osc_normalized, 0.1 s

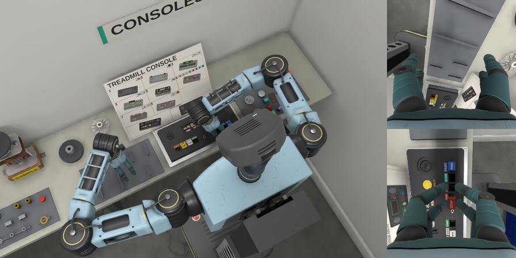R 350 -75 102, 0 -38 -92, -100 0 0, 11, tips 19 -14 131, 19 14 131, -19 15 131, -19 -15 131. L 367 344 130, 0 0 -100, 96 28 0, 112, tips 19 66 131, 19 -66 131, -19 -66 131, -19 66 131. Base. Camera -118 263 1435, 34 -17 -92, -45 -89 0

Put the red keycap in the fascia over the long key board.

[0.000, 0.000, -0.021, 0.000, 0.000, 0.000, 0.80, 0.000, 0.000, 0.000, 0.000, 0.000, 0.000, 0.000, 0.000, 0.000, 0.000, 0.000, 0.000, 0.000, -0.002, 0.001, 0.000, 0.000, 0.000, -1.00, 0.000, 0.000, 0.000, 0.000, 0.000, 0.000, 0.000, 0.000, 0.000, 0.000, 0.000, 0.000, 0.000, 0.000, 0.000]
